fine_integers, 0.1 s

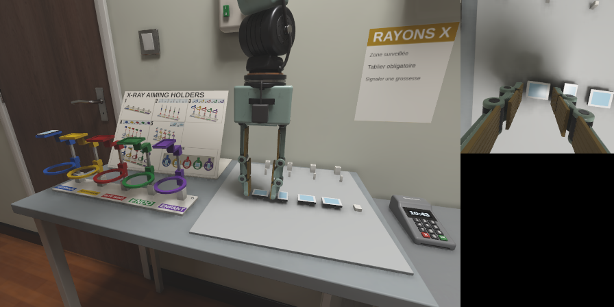R 612 -321 42, 0 1 -100, 4 -100 -1, 52. Camera 135 -400 284, 90 30 -31, 31 -95 -1
61180,-32123,4153,-31360,-589,11,5185

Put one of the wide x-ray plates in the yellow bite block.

61179,-32122,4147,-31360,-590,9,1184
